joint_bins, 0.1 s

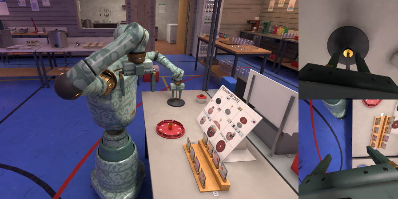R joints 169 73 -118 114 -127 162 -149, 323 -374 420, 2 0 -100, 85 53 1, 110. L joints 90 79 -102 117 104 -86 -6, 392 388 52, 0 -1 -100, 94 34 0, 46. Torso joints 293. Base. Camera 550 -1024 715, -24 87 -44, 96 27 0

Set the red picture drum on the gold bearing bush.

128 128 128 128 128 128 128 255 132 130 131 131 135 120 130 138 128 128 128 128
